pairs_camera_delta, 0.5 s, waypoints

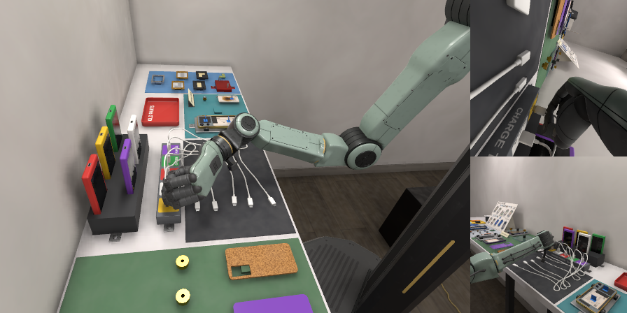R -172 85 625, -95 31 2, 17 56 -81, 0, tips 23 48 128, 26 60 129, 8 53 86, -14 48 76. Base. Camera 532, 9 -79 -61

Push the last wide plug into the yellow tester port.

position x=+0 y=+8 z=+6 thumb thumb_x=+3 thumb_y=+21 thumb_z=-12 index index_x=+4 index_y=-18 index_z=-12 middle middle_x=+0 middle_y=+0 middle_z=-6 ring ring_x=+0 ring_y=+1 ring_z=-6 | base forward=+0 left=+0 turn_left=+0.0
